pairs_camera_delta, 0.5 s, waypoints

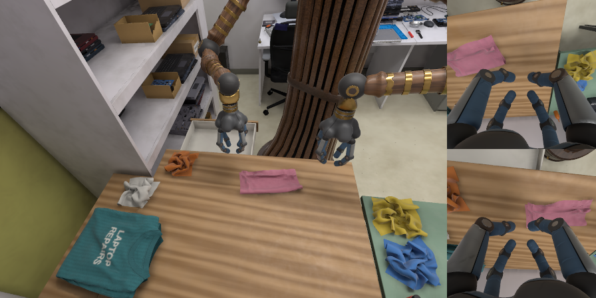R 43 -11 990, 9 80 59, 61 42 -67, 44, tips 0 -32 179, 32 0 179, 0 32 179, -32 0 178. L 413 31 869, 4 80 60, 90 -30 32, 44, tips 0 32 179, 32 0 179, 0 -32 179, -32 0 179. Base. Camera 1699, -11 -66 -74

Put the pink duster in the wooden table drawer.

R: position x=+0 y=+0 z=+0 rotation rx=+0.1 ry=+0.0 rz=+0.0 grip=+95 thumb thumb_x=+0 thumb_y=-55 thumb_z=+6 index index_x=+76 index_y=+0 index_z=+0 middle middle_x=+0 middle_y=+57 middle_z=+5 ring ring_x=-82 ring_y=+0 ring_z=-3 | L: position x=+0 y=+0 z=+0 rotation rx=+0.0 ry=+0.1 rz=-0.2 grip=+1 thumb thumb_x=+0 thumb_y=+1 thumb_z=+0 index index_x=+0 index_y=+0 index_z=+0 middle middle_x=+0 middle_y=+1 middle_z=+0 ring ring_x=+0 ring_y=+0 ring_z=+0 | base forward=+0 left=+0 turn_left=+0.0
